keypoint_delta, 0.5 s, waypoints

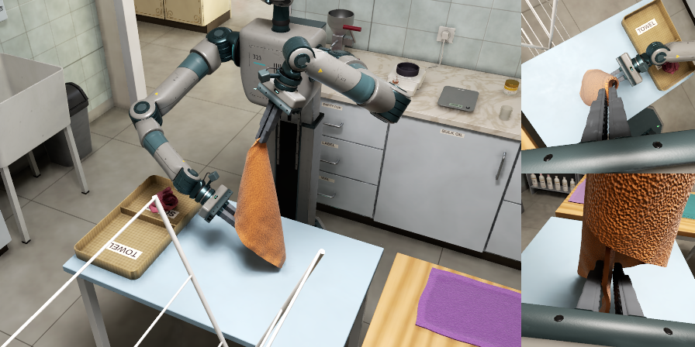R -29 1145 1253, 80 46 -38, -43 0 -90, 17. L 6 781 1232, -35 94 -2, -64 -22 73, 4. Base. Camera 2092, 0 59 81, 100 0 0

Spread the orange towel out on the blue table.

R501499501498502498498501498 L500500500497499503503501497 B500500500
